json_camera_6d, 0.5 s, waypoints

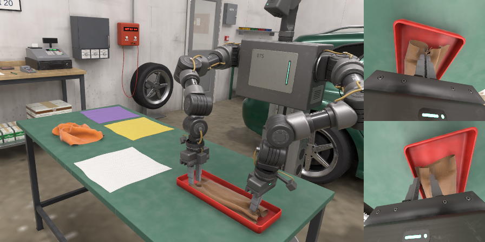R 49 220 1069, 1 97 25, 72 -18 67, 27. L 241 284 943, -15 90 40, -72 18 -67, 2. Base. Camera 1389, 5 -95 -31
{"right": {"position": [0.049, 0.220, 1.069], "rotation": [-0.691, -0.176, 0.701, 0.723, -0.180, 0.667], "gripper": 0.027}, "left": {"position": [0.241, 0.284, 0.943], "rotation": [0.678, 0.390, -0.624, -0.720, 0.182, -0.669], "gripper": 0.002}, "base": [0.000, 0.000, 0.000]}

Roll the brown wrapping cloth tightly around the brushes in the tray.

{"right": {"position": [0.056, 0.228, 1.079], "rotation": [-0.690, -0.192, 0.697, 0.723, -0.183, 0.666], "gripper": 0.030}, "left": {"position": [0.241, 0.284, 0.943], "rotation": [0.678, 0.389, -0.624, -0.720, 0.182, -0.669], "gripper": 0.000}, "base": [0.000, 0.000, 0.000]}
